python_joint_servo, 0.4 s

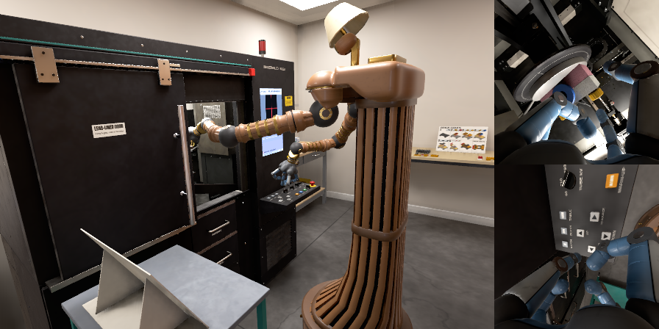R joints 57 59 -113 130 28 -89 -58, 556 -139 938, 41 0 -91, -64 71 -29, 14, tips 0 0 179, 35 0 132, 0 34 132, -34 0 132. L joints 33 77 -76 69 23 -56 -29, 1086 306 1252, 86 19 -47, -23 97 -4, 135, tips 0 79 178, -26 0 113, 3 -76 182, -77 0 179. Torso joints 460. Base. Camera -427 1391 1492, 63 -74 -22, -77 -64 -5
right.servo_j([0.999, 1.028, -1.972, 2.268, 0.495, -1.556, -1.007])
right.gripper.move(0.014)
right.move_thumb(0.000, 0.000, 0.179)
right.move_index(0.035, 0.000, 0.132)
right.move_middle(0.000, 0.034, 0.132)
right.move_ring(-0.034, 0.000, 0.132)
left.servo_j([0.574, 1.344, -1.335, 1.200, 0.409, -0.979, -0.508])
left.gripper.move(0.135)
left.move_thumb(0.000, 0.079, 0.178)
left.move_index(-0.026, 0.000, 0.113)
left.move_middle(0.003, -0.076, 0.182)
left.move_ring(-0.077, 0.000, 0.179)
torso.move(0.460)
base.move(0.000, 0.000, 0.000)

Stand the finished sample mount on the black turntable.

right.move_ring(-0.034, 0.000, 0.133)
left.servo_j([0.573, 1.342, -1.334, 1.197, 0.408, -0.977, -0.508])
left.gripper.move(0.131)
left.move_thumb(0.000, 0.091, 0.178)
left.move_index(-0.026, 0.000, 0.114)
left.move_middle(0.002, -0.070, 0.182)
